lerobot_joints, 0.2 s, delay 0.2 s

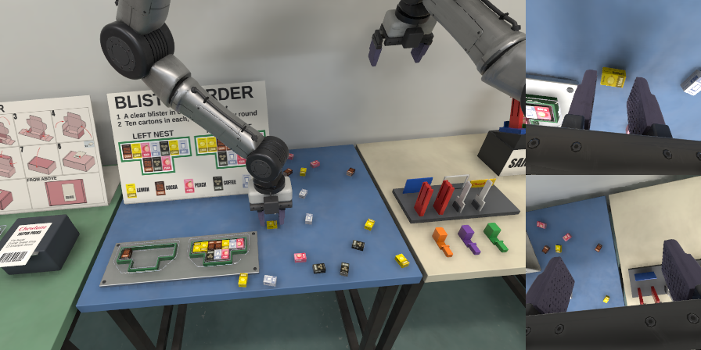R joints -24 3 -23 138 -15 -94 17, 269 -135 323, 37 0 -93, 0 -100 0, 94. L joints 23 33 -123 95 4 -55 -65, 49 191 36, 0 0 -100, 0 -100 0, 35. Torso joints 671. Base. Camera -456 207 576, 78 0 -63, -6 -100 -6
{"right_j1.pos": -23.9, "right_j2.pos": 2.7, "right_j3.pos": -23.2, "right_j4.pos": 138.2, "right_j5.pos": -14.8, "right_j6.pos": -94.1, "right_j7.pos": 17.2, "right_grip.pos": 100, "left_j1.pos": 23.3, "left_j2.pos": 33.2, "left_j3.pos": -123.5, "left_j4.pos": 94.7, "left_j5.pos": 3.7, "left_j6.pos": -55.1, "left_j7.pos": -64.8, "left_grip.pos": 37, "t1.pos": 670.9, "forward.pos": 0.0, "left.pos": 0.0, "turn_left.pos": 0.0}

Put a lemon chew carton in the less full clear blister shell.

{"right_j1.pos": -23.9, "right_j2.pos": 2.7, "right_j3.pos": -23.2, "right_j4.pos": 138.3, "right_j5.pos": -14.8, "right_j6.pos": -94.1, "right_j7.pos": 17.2, "right_grip.pos": 100, "left_j1.pos": 22.9, "left_j2.pos": 31.9, "left_j3.pos": -123.8, "left_j4.pos": 91.8, "left_j5.pos": 3.7, "left_j6.pos": -53.3, "left_j7.pos": -65.6, "left_grip.pos": 37, "t1.pos": 670.9, "forward.pos": 0.0, "left.pos": -0.1, "turn_left.pos": 0.0}
